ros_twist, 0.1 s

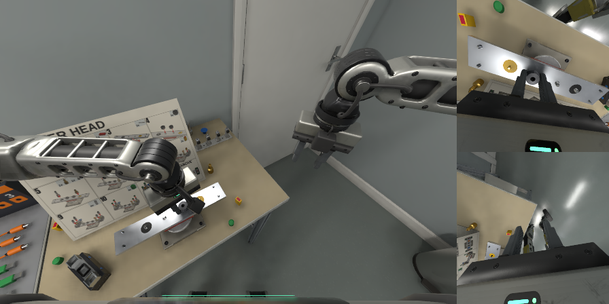R 361 -200 1052, 0 0 -100, -42 -91 0, 42. L 286 127 938, 0 0 -100, -62 79 0, 25. Base. Head 0 49. Camera 118 0 1359, 66 0 -75, 0 -100 0

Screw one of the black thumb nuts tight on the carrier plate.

right_twist: {linear: {x: 0.000, y: 0.000, z: 0.000}, angular: {x: 0.00, y: 0.00, z: 0.00}}
right_gripper: {position: 0.042}
left_twist: {linear: {x: 0.000, y: 0.000, z: 0.000}, angular: {x: 0.00, y: 0.00, z: -1.99}}
left_gripper: {position: 0.000}
cmd_vel: {linear: {x: 0.000, y: 0.000}, angular: {z: 0.00}}
head: {pan: 0.00, tilt: 0.00}
